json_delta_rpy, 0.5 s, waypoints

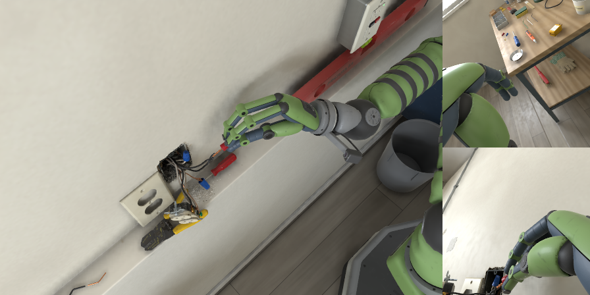R 344 -606 119, 91 -36 -20, 8 -33 94, 4, tips 15 31 147, 23 51 144, 6 50 143. L 518 -53 126, 0 0 -100, -100 0 0, 118, tips 15 27 141, 23 -110 144, 6 -110 144. Camera 528 -375 688, -25 -37 -89, -75 66 -6

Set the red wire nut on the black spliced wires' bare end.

{"right": {"position": {"x": 11.7, "y": -1.8, "z": -5.4}, "grip": 0.00, "thumb": {"thumb_x": 1.3, "thumb_y": 4.1, "thumb_z": 0.0}, "index": {"index_x": -0.2, "index_y": -2.8, "index_z": -1.0}, "middle": {"middle_x": 0.0, "middle_y": -1.2, "middle_z": -0.1}}, "left": {"position": {"x": 0.1, "y": -0.1, "z": 0.0}, "rotation": {"roll": -0.1, "pitch": 0.0, "yaw": 0.0}}}
